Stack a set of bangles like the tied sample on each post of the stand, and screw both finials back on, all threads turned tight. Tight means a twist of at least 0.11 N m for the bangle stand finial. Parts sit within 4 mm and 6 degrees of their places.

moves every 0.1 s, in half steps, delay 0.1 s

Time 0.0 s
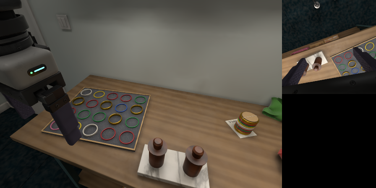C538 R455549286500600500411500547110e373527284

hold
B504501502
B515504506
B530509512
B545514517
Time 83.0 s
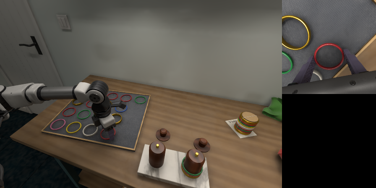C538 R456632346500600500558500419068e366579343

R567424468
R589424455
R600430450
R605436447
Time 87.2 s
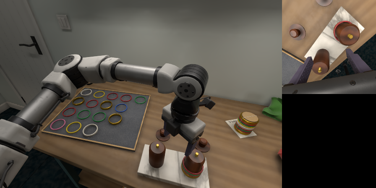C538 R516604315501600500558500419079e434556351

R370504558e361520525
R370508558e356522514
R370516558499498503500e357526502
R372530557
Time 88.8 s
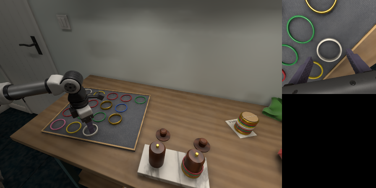C538 R434627352500600500559500419079e347574328

hold
hold
R502518499
R502536499
R502544499
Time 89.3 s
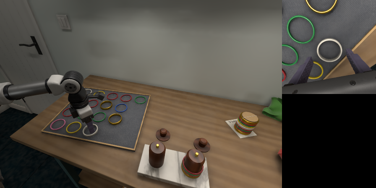C538 R434629352500600500559500419079e347576329

R500538500
R500522500
hold
R500500500
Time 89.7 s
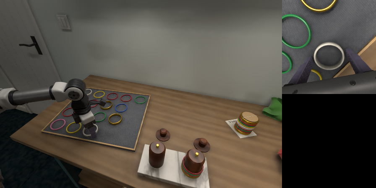C538 R434635352500600500559500419079e347578328

R500500500500500500483
hold
hold
hold
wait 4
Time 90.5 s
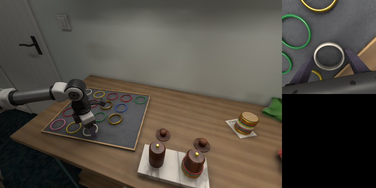C538 R434635352500600500559500419068e347578328

hold
R500500500500500500492
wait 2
R505474497
R516446492
R550430478
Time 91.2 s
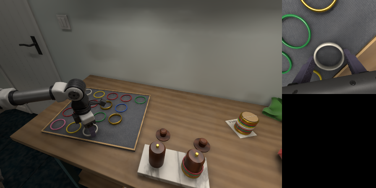C538 R434634352500600500559500420068e347578329

R582434463
R608442453
R617448448e609466574
R621450446
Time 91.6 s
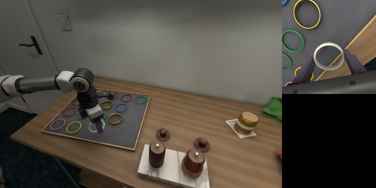C538 R451619344499600500559501419068e365567342

R620452445
R620452445
R620454445501500497500
R621460446
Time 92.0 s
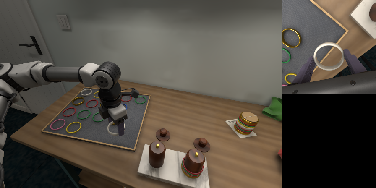C538 R472611334499600500559501419068e385561350

R623468446
R625480442
R627490441499500498500e641488494
R626498444
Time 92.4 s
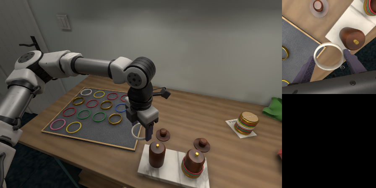C538 R497604323499600500559501420068e413553353

R626500444
R623500446
R617500448
R594500459
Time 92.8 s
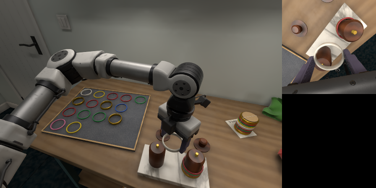C538 R522603312499600500559500420068e440551348

R568500472
R536500487
R513502496
hold
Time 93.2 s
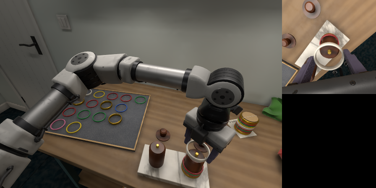C538 R537603305500600500559500420068e455551342

hold
hold
R498524501
R499548503
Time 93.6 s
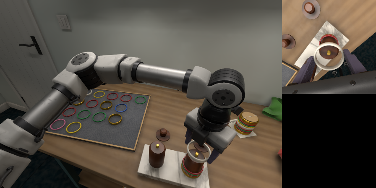C538 R537604305500600500559500420068e455551342

R499572503
R501576502
R500566500
R500548500500500500511
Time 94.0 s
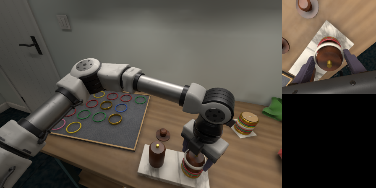C538 R537618305500600500559500420068e455557343

R499526498
R500510500
hold
hold
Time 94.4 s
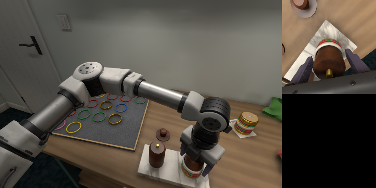C538 R537622305500600500559500420079e456560344

hold
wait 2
R500474500e498498501
R500446500e496480497
R496418502e491464495
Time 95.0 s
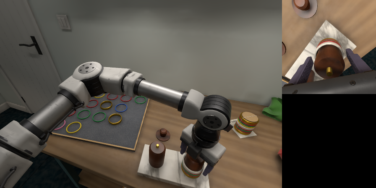C538 R537617305500600500559500420079e455559344

R485412505
R446436522
R407470538
R382492550
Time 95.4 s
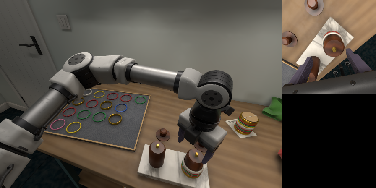C538 R530605308500600500559500420079e451553344

R378498552
R378502552
R376504551e369516523
R376506551498502501500
